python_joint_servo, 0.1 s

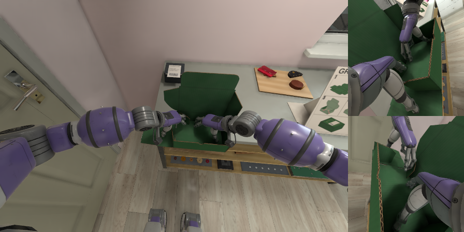R joints 52 49 -69 100 54 -36 -3, 428 -117 814, 3 3 -100, 62 79 4, 96, tips 15 -16 120, 24 105 124, 7 106 125, -10 41 66. L joints 55 41 -75 107 29 -43 22, 424 38 835, 13 -1 -99, -63 77 -9, 96, tips 15 12 123, 24 -105 124, 7 -107 126, -10 -40 66. Torso joints 500. Base. Head 5 55. Camera 116 7 1383, 57 5 -82, 9 -100 0
right.servo_j([0.906, 0.850, -1.202, 1.751, 0.937, -0.622, -0.050])
right.gripper.move(0.096)
right.move_thumb(0.015, -0.016, 0.120)
right.move_index(0.024, 0.105, 0.124)
right.move_middle(0.007, 0.106, 0.125)
right.move_ring(-0.010, 0.041, 0.066)
left.servo_j([0.966, 0.707, -1.310, 1.868, 0.505, -0.758, 0.377])
left.gripper.move(0.096)
left.move_thumb(0.015, 0.012, 0.123)
left.move_index(0.024, -0.105, 0.124)
left.move_middle(0.007, -0.107, 0.126)
left.move_ring(-0.010, -0.040, 0.066)
torso.move(0.500)
base.move(0.000, 0.000, 0.000)
head.move(0.094, 0.966)

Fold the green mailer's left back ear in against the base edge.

right.servo_j([0.912, 0.840, -1.215, 1.734, 0.945, -0.655, -0.052])
right.gripper.move(0.093)
right.move_index(0.023, 0.106, 0.124)
right.move_middle(0.006, 0.094, 0.127)
left.servo_j([1.083, 0.771, -1.403, 1.827, 0.803, -0.657, 0.148])
left.move_index(0.024, -0.105, 0.125)
left.move_middle(0.007, -0.107, 0.125)
head.move(0.091, 0.965)
